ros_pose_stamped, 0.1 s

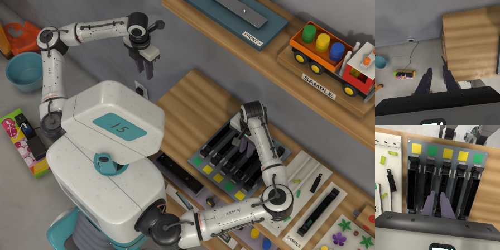R 488 -160 43, 0 0 -100, -3 100 0, 19. L 438 281 132, 0 -1 -100, 3 -100 1, 35. Base. Camera -254 -656 1734, 35 37 -86, 70 -71 -2
right_pose: {position: {x: 0.4885, y: -0.1604, z: 0.0428}, orientation: {x: -0.015, y: 1.000, z: 0.001, w: 0.001}}
right_gripper: {position: 0.0189}
left_pose: {position: {x: 0.4384, y: 0.2815, z: 0.1318}, orientation: {x: 1.000, y: 0.016, z: 0.000, w: 0.003}}
left_gripper: {position: 0.0345}
base: {forward: 0.0000, left: 0.0000, turn_left: 0.000}

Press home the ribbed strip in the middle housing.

right_pose: {position: {x: 0.4905, y: -0.1605, z: 0.0358}, orientation: {x: -0.015, y: 1.000, z: 0.001, w: 0.000}}
left_pose: {position: {x: 0.4382, y: 0.2813, z: 0.1321}, orientation: {x: 1.000, y: 0.016, z: 0.000, w: 0.002}}
base: {forward: 0.0002, left: 0.0000, turn_left: 0.000}
